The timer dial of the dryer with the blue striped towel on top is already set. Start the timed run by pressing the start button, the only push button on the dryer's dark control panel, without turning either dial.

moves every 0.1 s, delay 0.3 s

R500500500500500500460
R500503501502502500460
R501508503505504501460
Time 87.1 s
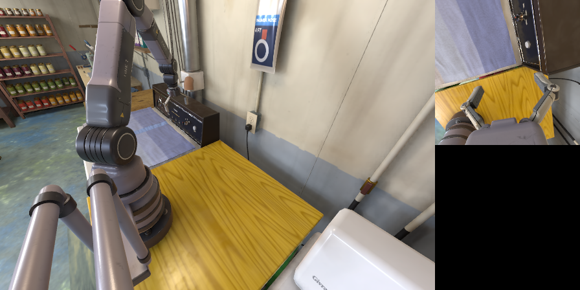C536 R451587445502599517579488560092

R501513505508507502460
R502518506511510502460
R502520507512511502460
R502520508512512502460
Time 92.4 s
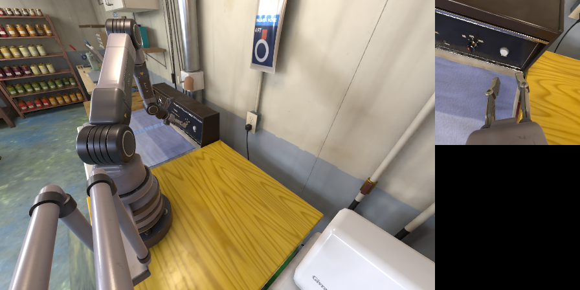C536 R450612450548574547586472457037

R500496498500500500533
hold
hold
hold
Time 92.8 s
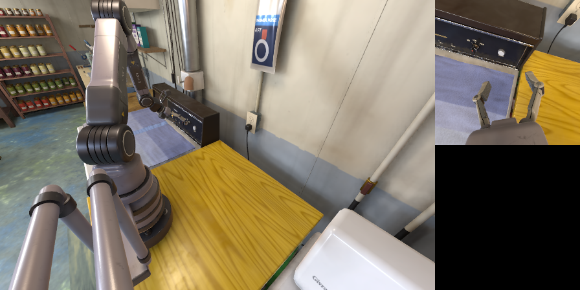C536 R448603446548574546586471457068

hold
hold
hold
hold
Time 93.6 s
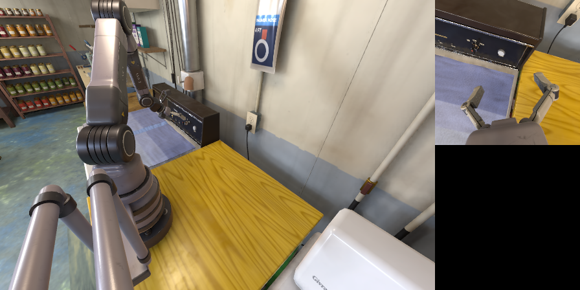C536 R449603446548574546586471457092

hold
hold
hold
hold
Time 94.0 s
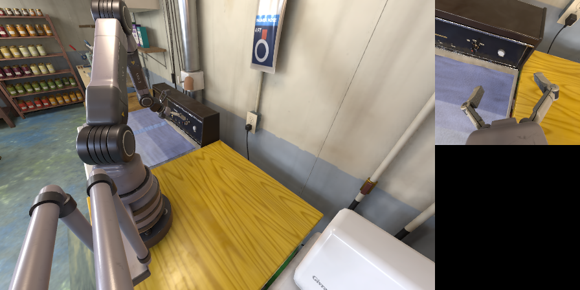C536 R449603446548574546586471457092

hold
hold
hold
hold
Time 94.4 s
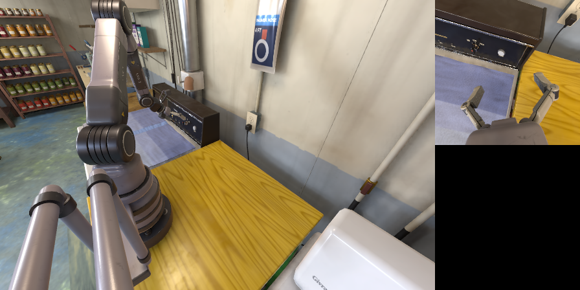C536 R449603446548574546586471457092

hold
hold
hold
hold
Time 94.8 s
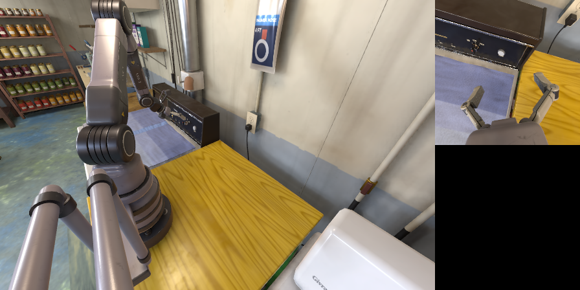C536 R449603446548574546586471457092

done
